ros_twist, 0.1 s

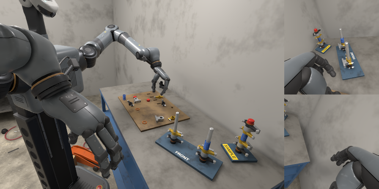R 547 -258 332, 0 0 -100, 100 0 0, 96, tips 17 -13 122, 29 106 123, 6 107 125, -18 107 121. L 491 316 220, -8 -33 -94, -100 6 6, 20, tips 17 -21 123, 26 -72 125, 6 -44 74, -13 -40 66. Base. Camera 743 -440 586, -38 81 -44, 90 44 3

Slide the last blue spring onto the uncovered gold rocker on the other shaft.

right_twist: {linear: {x: 0.000, y: 0.000, z: 0.000}, angular: {x: 0.00, y: 0.00, z: 0.00}}
right_gripper: {position: 0.096}
right_thumb: {thumb_x: 0.000, thumb_y: 0.000, thumb_z: 0.000}
right_index: {index_x: 0.000, index_y: 0.000, index_z: 0.000}
right_middle: {middle_x: 0.000, middle_y: 0.000, middle_z: 0.000}
right_ring: {ring_x: 0.000, ring_y: 0.000, ring_z: 0.000}
left_twist: {linear: {x: -0.233, y: 0.135, z: -0.099}, angular: {x: 0.02, y: -0.03, z: -0.88}}
left_gripper: {position: 0.020}
left_thumb: {thumb_x: 0.000, thumb_y: 0.000, thumb_z: 0.000}
left_index: {index_x: 0.000, index_y: 0.000, index_z: 0.000}
left_middle: {middle_x: 0.000, middle_y: 0.000, middle_z: 0.000}
left_ring: {ring_x: 0.000, ring_y: 0.000, ring_z: 0.000}
cmd_vel: {linear: {x: 0.000, y: 0.000}, angular: {z: 0.00}}
